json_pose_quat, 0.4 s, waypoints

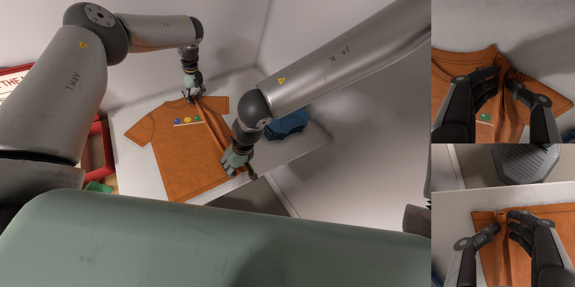R 341 -40 18, -1 1 -100, -54 84 1, 13, tips 0 -14 142, 23 17 145, 0 17 145, -23 18 145. L 681 180 18, -2 0 -100, 54 -84 -1, 12, tips 0 13 142, 23 -18 145, 0 -17 145, -23 -17 146. Base. Camera 121 9 550, 50 6 -86, 12 -99 0
{"right": {"position": [0.341, -0.040, 0.018], "rotation": [0.006, 0.281, -0.960, -0.006], "gripper": 0.013, "thumb": [0.000, -0.014, 0.142], "index": [0.023, 0.017, 0.145], "middle": [0.000, 0.017, 0.145], "ring": [-0.023, 0.018, 0.145]}, "left": {"position": [0.681, 0.180, 0.018], "rotation": [0.004, -0.960, -0.281, 0.007], "gripper": 0.012, "thumb": [0.000, 0.013, 0.142], "index": [0.023, -0.018, 0.145], "middle": [0.000, -0.017, 0.145], "ring": [-0.023, -0.017, 0.146]}, "base": [0.000, 0.000, 0.000]}

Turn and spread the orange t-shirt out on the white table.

{"right": {"position": [0.341, -0.041, 0.015], "rotation": [0.006, 0.281, -0.960, -0.004], "gripper": 0.000, "thumb": [0.000, -0.001, 0.138], "index": [0.023, 0.008, 0.143], "middle": [0.000, 0.008, 0.143], "ring": [-0.023, 0.009, 0.143]}, "left": {"position": [0.681, 0.180, 0.013], "rotation": [0.004, -0.960, -0.280, 0.008], "gripper": 0.000, "thumb": [0.000, 0.003, 0.139], "index": [0.023, -0.010, 0.144], "middle": [0.000, -0.009, 0.144], "ring": [-0.023, -0.009, 0.144]}}
